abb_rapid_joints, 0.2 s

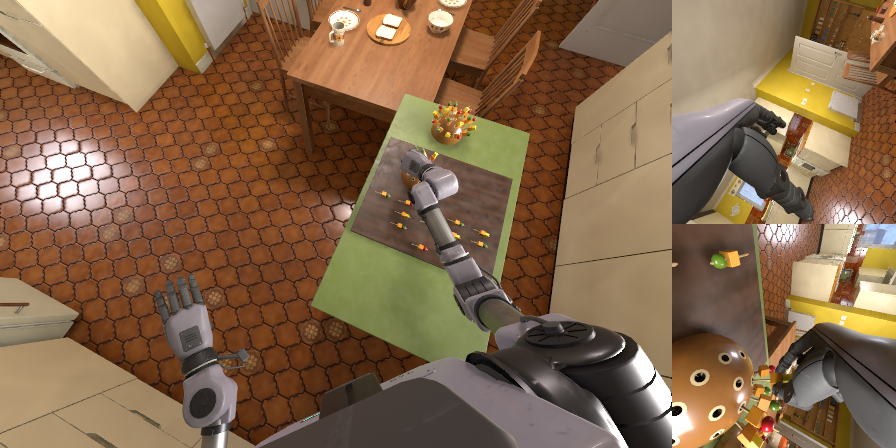R joints 2 21 90 10 -34 -64, 563 -469 122, 54 -66 -53, 70 70 -15, 1, tips 15 37 124, 22 60 125, 5 45 63, -12 43 56, -28 40 51. L joints -49 23 130 -83 -24 71, 331 315 261, 68 42 -61, -73 29 -62, 96, tips 15 12 123, 26 -105 124, 5 -106 125, -16 -106 122, -40 -102 103. Torso joints 636. Base. Camera 209 -18 840, 29 -11 -95, -35 -94 0
T_ROB_R: MoveAbsJ [2.4,21.0,89.9,10.3,-34.1,-64.1], vmax, fine, tool0;
T_ROB_R: g_MoveTo 0.5;
T_ROB_R: Set_thumb [14.9,37.0,123.8];
T_ROB_R: Set_index [21.6,59.7,124.8];
T_ROB_R: Set_middle [5.0,45.3,62.7];
T_ROB_R: Set_ring [-11.8,43.2,55.8];
T_ROB_R: Set_little [-27.7,39.9,50.9];
T_ROB_L: MoveAbsJ [-48.6,22.6,130.0,-83.0,-23.9,71.4], vmax, fine, tool0;
T_ROB_L: g_MoveTo 96.0;
T_ROB_L: Set_thumb [15.0,12.0,123.1];
T_ROB_L: Set_index [25.9,-105.4,124.4];
T_ROB_L: Set_middle [5.0,-106.2,125.3];
T_ROB_L: Set_ring [-16.1,-106.3,121.7];
T_ROB_L: Set_little [-39.7,-102.0,103.2];
Set_torso [636.0];
Set_base [0.0,0.0,0.0];

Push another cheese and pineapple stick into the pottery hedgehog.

T_ROB_R: MoveAbsJ [2.5,21.0,89.6,10.5,-34.0,-64.2], vmax, fine, tool0;
T_ROB_R: g_MoveTo 0.0;
T_ROB_R: Set_thumb [21.8,62.4,112.5];
T_ROB_R: Set_index [19.6,35.1,113.0];
T_ROB_R: Set_middle [5.0,45.4,62.7];
T_ROB_R: Set_ring [-11.7,42.8,55.8];
T_ROB_R: Set_little [-27.5,40.0,50.8];
Set_base [0.2,0.1,0.0];
